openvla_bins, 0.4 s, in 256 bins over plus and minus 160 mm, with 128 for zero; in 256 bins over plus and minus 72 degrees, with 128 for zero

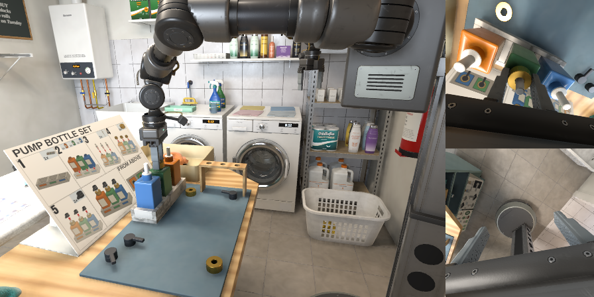R 395 -280 1199, 2 95 32, 86 -18 47, 110. L -203 45 833, 1 95 30, -3 30 -95, 36. Base. Camera 453, -1 -95 -32

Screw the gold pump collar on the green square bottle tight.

128 128 128 128 128 128 255 129 129 128 129 212 155 60 128 128 128
